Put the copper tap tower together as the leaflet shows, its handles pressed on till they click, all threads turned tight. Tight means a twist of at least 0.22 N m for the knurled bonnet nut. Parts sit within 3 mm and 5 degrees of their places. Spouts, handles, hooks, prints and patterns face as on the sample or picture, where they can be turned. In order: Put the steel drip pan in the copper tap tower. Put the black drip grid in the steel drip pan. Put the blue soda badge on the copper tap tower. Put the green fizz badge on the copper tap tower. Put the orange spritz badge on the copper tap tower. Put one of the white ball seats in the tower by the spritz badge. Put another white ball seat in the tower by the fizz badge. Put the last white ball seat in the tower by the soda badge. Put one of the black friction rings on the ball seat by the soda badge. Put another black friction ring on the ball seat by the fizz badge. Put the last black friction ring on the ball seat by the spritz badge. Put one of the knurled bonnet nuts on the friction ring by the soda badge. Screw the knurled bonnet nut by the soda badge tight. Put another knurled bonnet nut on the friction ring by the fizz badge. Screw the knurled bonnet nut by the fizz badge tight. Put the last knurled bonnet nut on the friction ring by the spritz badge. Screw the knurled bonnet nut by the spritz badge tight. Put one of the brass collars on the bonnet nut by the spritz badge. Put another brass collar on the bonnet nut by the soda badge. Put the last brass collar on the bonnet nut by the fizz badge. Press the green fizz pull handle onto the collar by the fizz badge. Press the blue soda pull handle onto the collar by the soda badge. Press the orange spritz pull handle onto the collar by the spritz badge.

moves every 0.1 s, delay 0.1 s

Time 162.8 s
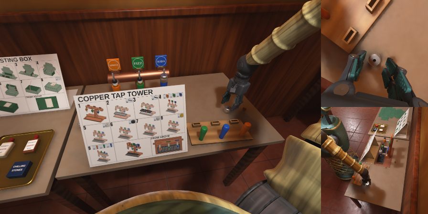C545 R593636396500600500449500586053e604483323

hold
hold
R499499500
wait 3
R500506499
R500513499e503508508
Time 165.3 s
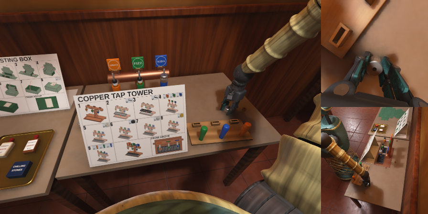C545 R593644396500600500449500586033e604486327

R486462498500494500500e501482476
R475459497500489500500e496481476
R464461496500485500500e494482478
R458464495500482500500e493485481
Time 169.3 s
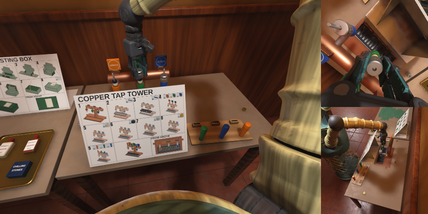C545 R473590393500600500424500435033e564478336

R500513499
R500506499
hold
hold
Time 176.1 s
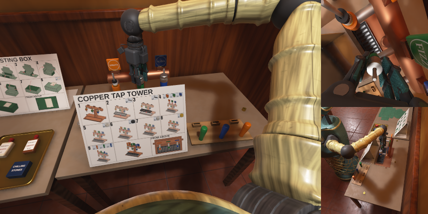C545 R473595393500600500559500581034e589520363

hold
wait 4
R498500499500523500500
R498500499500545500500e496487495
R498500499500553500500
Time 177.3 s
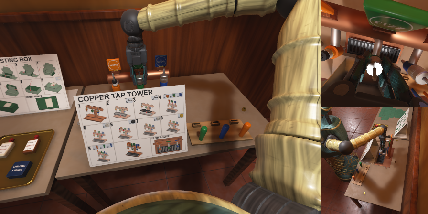C545 R473596393500600500600500492033e586510359

R498500499501554500500
R499500499501554500500
R499500499500555500500e489479488
R499500500500555500500
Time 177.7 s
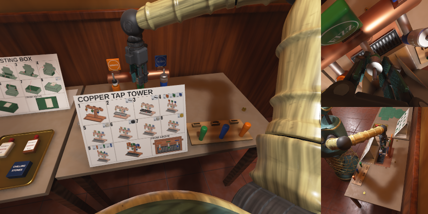C545 R473596393500600500563499422033e582501354

R499500499501554500500e486477486
R499500499501554500500
R499500499500554500500
R499500499500554500500e479475482
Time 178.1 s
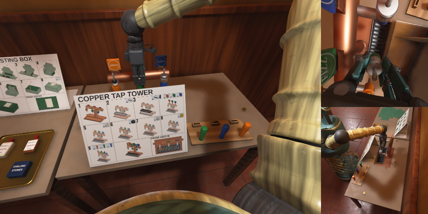C545 R473596393500600500487500401033e575491347

R499500499500553500500
R499500499500553500500e476475480
R499500499500554500500
R499500499500554500500e471476478
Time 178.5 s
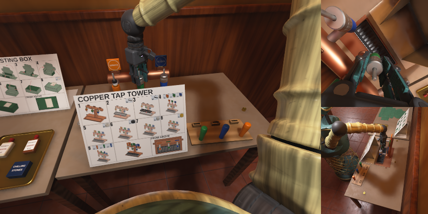C545 R473596393500600499419499441033e564480338

R499500499500553500500
R499499499500553500500e466479476
R499499499500554500500
R499499499500554500500e462483475
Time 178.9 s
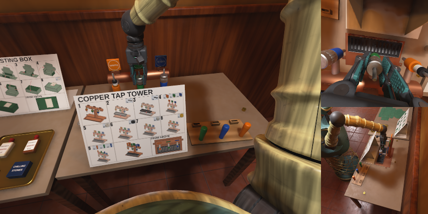C545 R473596393500600500402500517033e550471328

R500499499500553499500
R500499499500553499500e459487475
R500499499500553499500
R500499500500553499500
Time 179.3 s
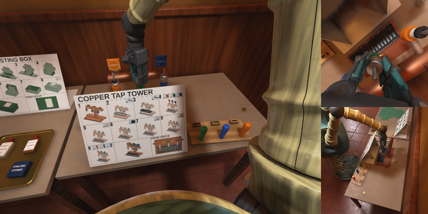C545 R473596393499600500445500583033e533465317

R500499500500553499500e456495475
R500499500500553499500
R500498500500553499500
R500498500500553499500e455503477
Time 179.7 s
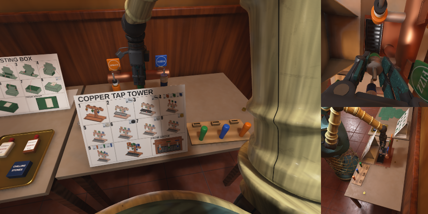C545 R473596393499600500522500598033e513464306

R500498500500551499500
R500498500500541500500
R500498500500528500500
R500498500500515499500
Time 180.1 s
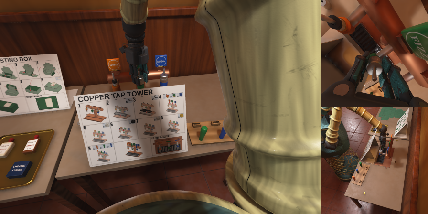C545 R473596393499600500578501562033e499466299

hold
hold
R500498500500499500517
hold
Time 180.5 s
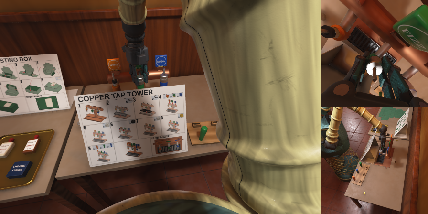C545 R473597393500600500583500555033e497467299

hold
hold
R500500499500496500500
R500500499500478500500e521495509
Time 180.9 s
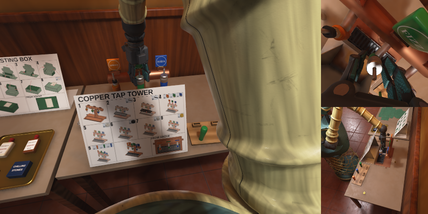C545 R473596393500600500582500557051e498466299

R500500499500458500500
R501500501500448500500e544493522
R500500500500447500500
R499500499500447500500e545499523
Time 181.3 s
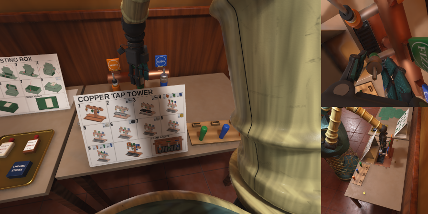C545 R473596393500600500534500594050e515464307

R500500499500447500500
R500500500500447500500e545504525
R500500500500447500500
R500501500499447500500
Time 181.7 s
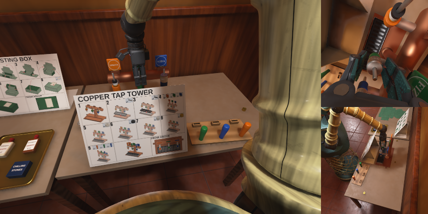C545 R473596393500600500455500589050e534465318

R499501500499447500500e542513527
R499500500500447500500
R500500500500448500500e539517525
R500500499500448500500
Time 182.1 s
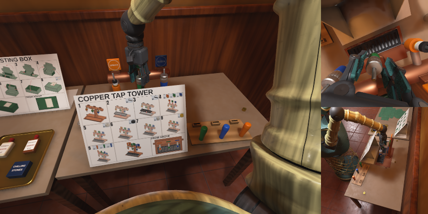C545 R473596393500600500405500530050e551471329

R499500500500447500500e536522525
R499501500499447500500
R500500500499447500500
R500500500500447500500e528524522
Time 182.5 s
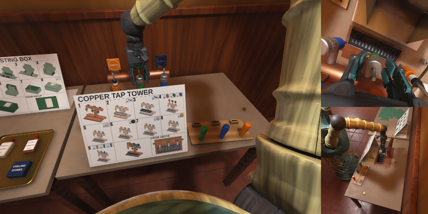C545 R473596393500600500412500452050e565481339

R499500499500447500500
R499500499500447500500e524526520
R500501500500447500500
R500500500500447500500
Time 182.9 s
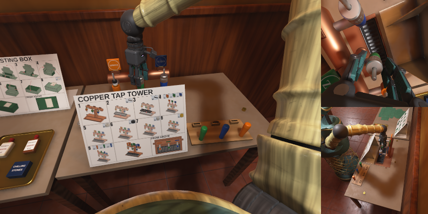C545 R473596393500600500474500403050e576492348

R499500499500447500500e517525516
R499500499499447500500
R500500500499447500500
R500500500500447500500e512522513
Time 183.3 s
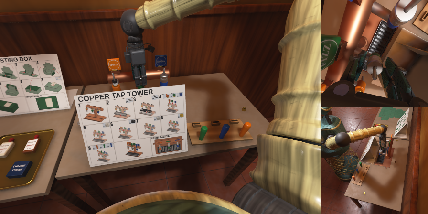C545 R473596393500600500551500414051e582502354

R499500499500447500500
R500501500500447500500e509521511
R499500500500447500500
R500500500500447500500e507520510
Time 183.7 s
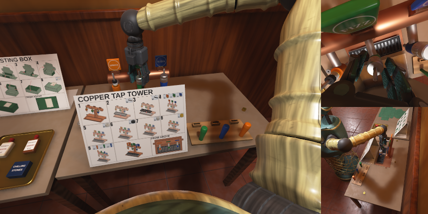C545 R473596393500600500597500478050e586511359

R499500499500447500500
R500500500500447500500e506519509
R500500499500449500500
R499500500500459500500
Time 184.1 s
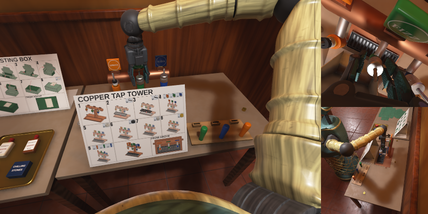C545 R473596393500600500584500554050e589519363

R499499500500472500500
R500500499500485500500
R500500499
hold
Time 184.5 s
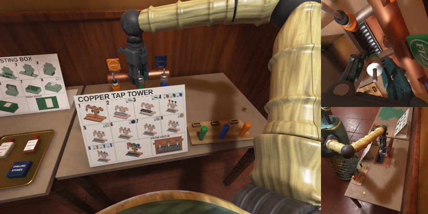C545 R473596393500600500559500581050e589520364

R499499500500501500460
R499500500500501500460
R500500500500500500460
R499500499500500500464e500504502
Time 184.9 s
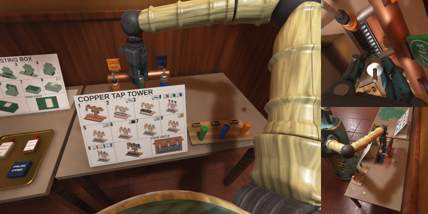C545 R473596393500600500560500580035e589520364

Re500504502
hold
hold
R499500499500521500500
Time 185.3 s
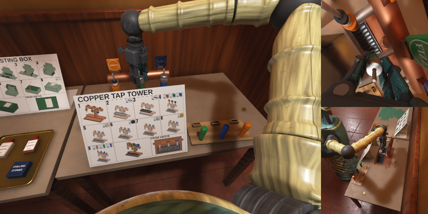C545 R473596393500600500560500580035e589521364

R499500499500543500500
R499500498500551500500e495485493
R499500498500552500500
R499500498500553500500e493484493
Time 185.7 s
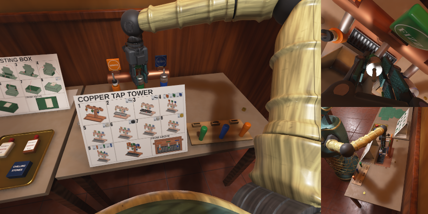C545 R473596393500600500595500532035e587514361

R499500498500555500500
R498500498500555500500
R498500498500555500500e491481490
R498500498500555500500
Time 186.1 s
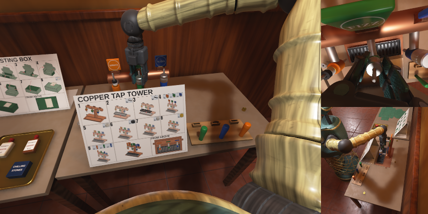C545 R473596393500600500589500454035e584506357

R498500498500555501500e490480489
R498500499500555501500
R497500499500555501500
R497500499501555500500e484476485
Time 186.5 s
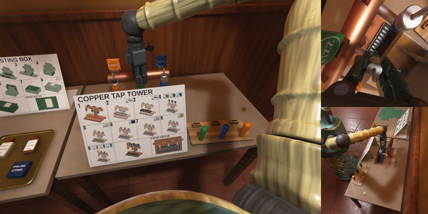C545 R474596393500600499526499403035e579497351

R497500499501554500500
R498500500500555500500
R498500500501555500500e477474481
R498500500501555500500
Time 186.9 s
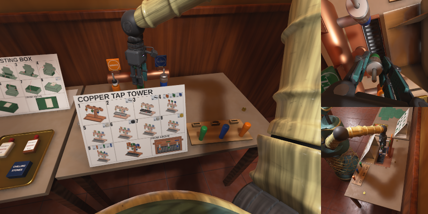C544 R473596393500600499447499415035e571486344

R498500500501555500500
R498500501501555500500e469475477
R498499501501555500500
R499499501501555499500e464477474
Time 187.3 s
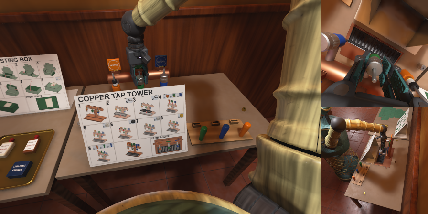C544 R473596393499600499402499481035e559476334

R499499501500555499500
R499499501500555499500
R500499501501555499500e456482472
R500499500501555498500
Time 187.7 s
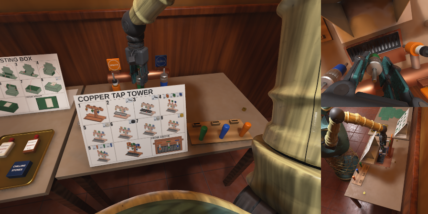C545 R473596393499600499419500559035e543468323

R500499500500555499500
R501499500500554499500e455491474
R501499500500554499500
R501498500500555499500e453498475
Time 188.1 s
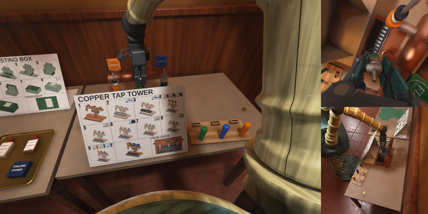C545 R473597393499600500488500599035e524464312

R501498500499554498500
R501498499499544499500
R501498499500531499500
R501498499500518499500e484501491
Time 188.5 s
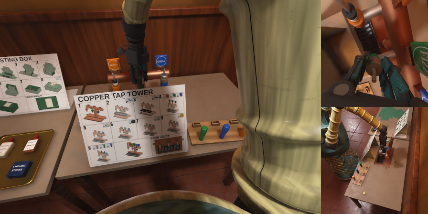C545 R473597393499600500556501583034e508465304

hold
hold
R501498499500499499516
hold
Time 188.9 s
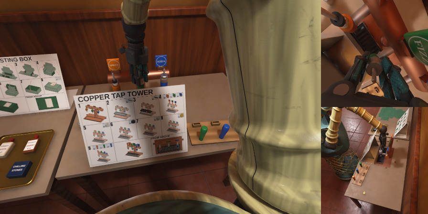C545 R473597393499600500565501576034e507465303

hold
hold
R500500500500499500500
R500500500500482500500
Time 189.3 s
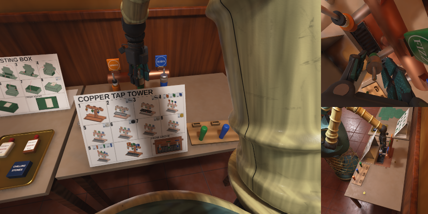C545 R473596393500600500564500577051e507465303

R500500499500460500500
R500501500500449500500e543498522
R500501500500447500500
R499500500500447500500e545503525
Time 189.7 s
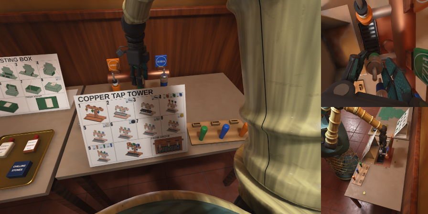C545 R473596393500600500511500599051e522464311

R499500499500447500500
R500500500500448500500
R500500500500448500500e542511526
R500500500500447500500
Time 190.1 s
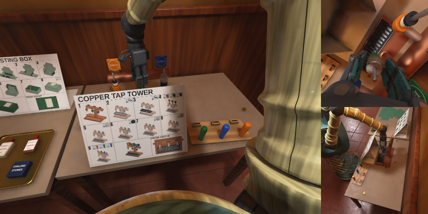C545 R473596393500600500436500577051e541467322

R500500500499447500500
R499500499499447500500e538519526
R499500499500447500500
R500501500500448500500e535523525
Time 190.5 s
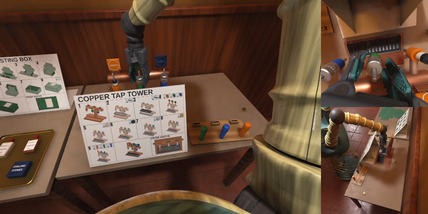C545 R473596393500600500400500507051e557475333

R500500500500448500500
R500500500500447500500e530525523
R499500499500447500500
R499501499500447500500e524526521
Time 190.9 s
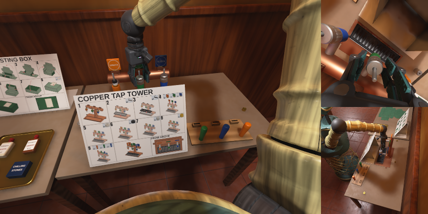C545 R473596393500600500426500433051e570485343

R499500500500447500500
R500500500500447500500e519525518
R500500500500447500500
R500501500500447500500e515525516
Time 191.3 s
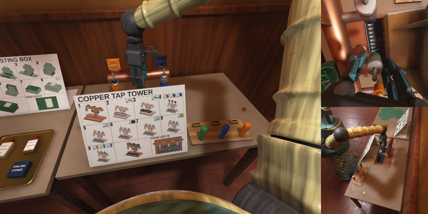C545 R473596393500600500497500400051e579496351

R499500500500448499500
R499500499500448499500e512523513
R499500499500447500500
R500500500499447500500
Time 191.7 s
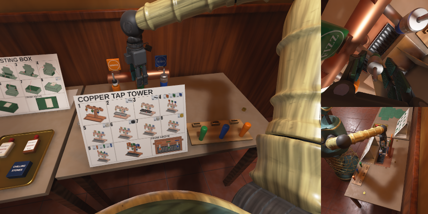C545 R473596393500600500569500428051e584506357

R500500500499447500500e509520511
R499500499500447500500
R500500500500447500500e508520509
R500500499500447500500
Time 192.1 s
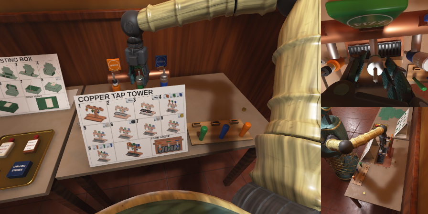C545 R473596393500600500600500500051e587514361

R499501500500447500500e506518508
R499500500500447500500
R500500500500448500500e504516507
R500499499500457500500
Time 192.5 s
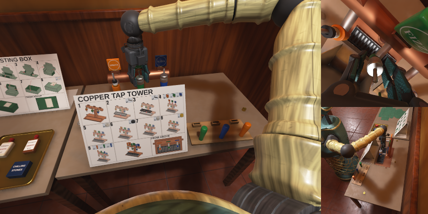C545 R473596393500600500570500571051e590521364

R500500500500469500500
R499500499500483499500
R499500499500494500500
R499499500500499500500
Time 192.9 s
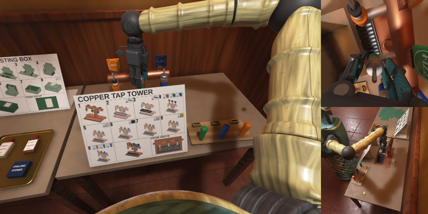C545 R473596393500600500537500593051e590523365

R500499500500500500460
R499500500500500500460
R499500499500500500460
R500500499500500500490
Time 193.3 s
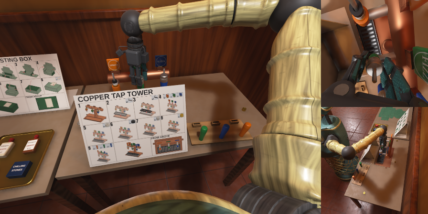C545 R473596393500600500536500593034e590523365

R499500499500500500490
R499500499500500500490
hold
hold
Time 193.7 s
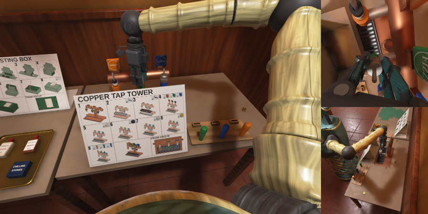C545 R473596393500600500536500593033e590523365

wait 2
R499500499500522500500e499497499
R499500499500544500500
R499500499500552500500e496486494
R499500499500552500500
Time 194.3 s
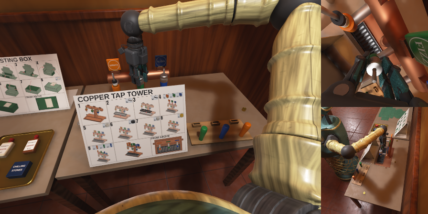C545 R473596393500600500577500563033e589520363

R499500499500552500500e496485493
R499500498500552500500
R499500498500553500500e494483492
R499500498500553500500
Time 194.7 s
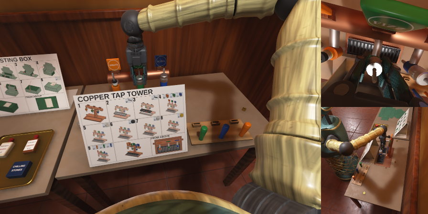C545 R473596393500600500600500491033e587512360

R498500498500552500500e493482491
R498500498500552500500
R498500499500553500500e490480490
R498500499500553500500
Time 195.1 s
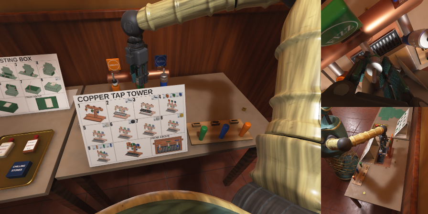C545 R473596393500600500564500423033e583504356

R498500499500552500500e488479488
R498500499500550500500
R498500499500542500500e488482489
R499500500501530500500
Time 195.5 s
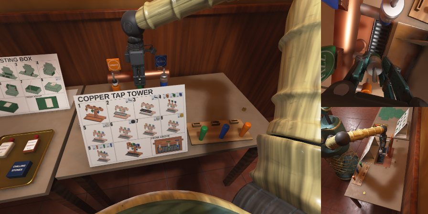C545 R473597393500600500501500400034e578496351

R499500500500517500500
R499499500500509500500
hold
hold
